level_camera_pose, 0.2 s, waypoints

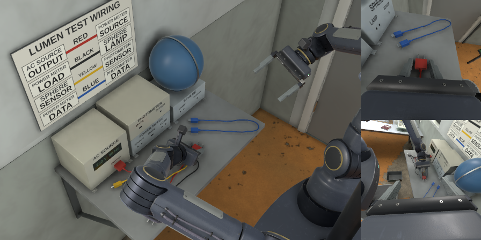R 280 856 938, -77 52 -37, -57 -29 77, 110. L 52 1120 891, 49 58 65, 80 0 -60, 43. Base. Camera 1138, 0 74 68, 100 0 0
R570714484423552463443471577110 L513780473549558565580500440043 B500500500

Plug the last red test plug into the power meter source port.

L513780473550557565580500440003
